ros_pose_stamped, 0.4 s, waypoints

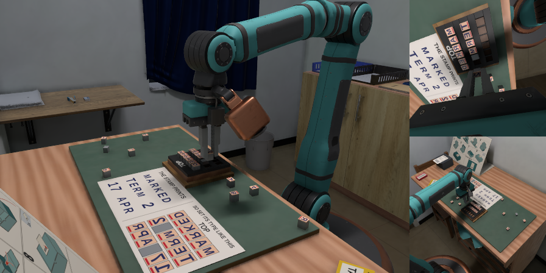R 486 -85 83, 1 1 -100, -88 47 0, 15. Camera 1077 360 404, -74 -57 -36, -61 79 0
pose: {position: {x: 0.4860, y: -0.0851, z: 0.0827}, orientation: {x: -0.514, y: 0.858, z: 0.002, w: 0.005}}
gripper: {position: 0.0154}

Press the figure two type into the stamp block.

pose: {position: {x: 0.4791, y: -0.0952, z: 0.0745}, orientation: {x: -0.544, y: 0.839, z: 0.002, w: 0.001}}
gripper: {position: 0.0004}
